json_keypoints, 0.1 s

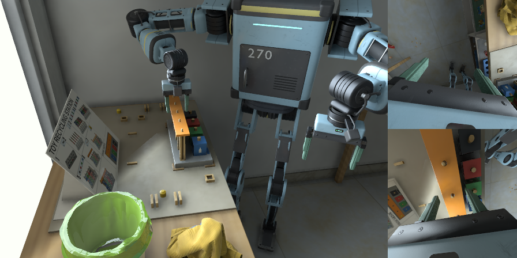R 279 -331 184, 1 1 -100, -51 86 0, 64. L 535 227 269, 0 0 -100, 0 -100 0, 110. Base. Camera 1264 110 771, -79 -30 -54, -35 94 1
{"right": {"points": [277.8, -332.1, 304.2, 300.1, -367.6, 184.1, 257.1, -295.1, 184.3]}, "left": {"points": [534.7, 227.2, 388.8, 534.8, 162.2, 268.8, 534.6, 292.2, 268.8]}, "base": [0.0, 0.0, 0.000]}

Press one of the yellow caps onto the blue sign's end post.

{"right": {"points": [299.4, -330.4, 319.9, 318.6, -353.7, 199.7, 281.4, -303.8, 200.2]}, "left": {"points": [534.7, 227.2, 388.9, 534.8, 162.2, 268.9, 534.6, 292.2, 268.9]}, "base": [0.1, 0.1, 0.000]}
